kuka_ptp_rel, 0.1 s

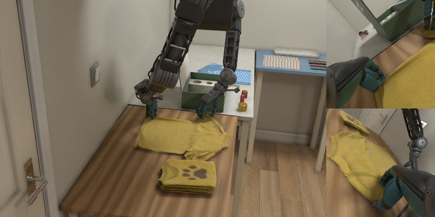R joints -37 46 -61 93 -96 -33 106, -11 -183 28, 11 -1 -99, 75 66 7, 50, tips 15 14 125, 21 79 126, 4 79 125, -13 80 122. L joints 18 3 -75 59 49 -35 -48, 263 -130 15, 0 3 -100, 5 100 3, 0, tips 16 -48 121, 24 -57 125, 3 -55 124, -12 -52 122. Torso joints 633. Base. Camera -72 1683 965, 14 -89 -44, -99 -16 2

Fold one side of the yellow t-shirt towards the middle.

R: PTP_REL {A1 0.36, A2 -0.30, A3 -0.20, A4 -0.70, A5 -0.42, A6 0.02, A7 0.59}
R: GRIP(50.3)
